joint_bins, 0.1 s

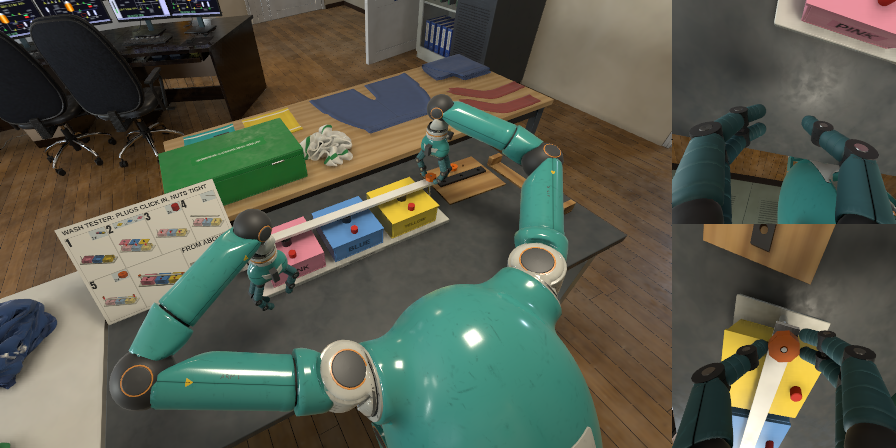R joints 118 79 -65 85 101 -107 -162, 558 -322 143, -1 0 -100, -95 -32 1, 34, tips 0 -26 145, 12 25 146, -12 24 147. L joints 133 101 -71 129 -59 101 -18, 361 276 161, 0 0 -100, 17 -98 0, 39, tips 0 29 146, 12 -28 147, -12 -28 147. Torso joints 337. Base. Camera -132 296 850, 66 -25 -71, -44 -89 -9

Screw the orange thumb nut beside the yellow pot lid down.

128 128 128 128 128 128 128 86 128 128 128 128 128 128 128 128 128 128 128 128 128 128 128 128 80 128 128 128 128 128 128 128 128 128 128 128 128 128
